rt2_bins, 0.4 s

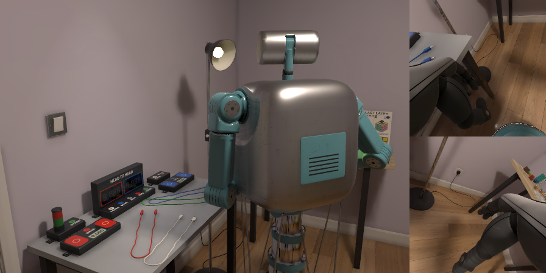R 367 -359 -12, 0 0 -100, 100 0 0, 96, tips 15 -12 123, 21 106 124, 4 106 125. L 277 -30 34, -20 -29 -93, -97 -2 22, 10, tips 17 -29 106, 18 -65 107, 6 -43 75. Base. Camera -921 712 657, 90 -37 -23, -38 -92 -1

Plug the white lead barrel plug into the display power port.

0 128 128 128 128 128 128 0 128 128 128 128 128 128 128 128 128 144 157 125 73 139 166 228 128 128 128 128 128 128 128 128 128 128 128 128
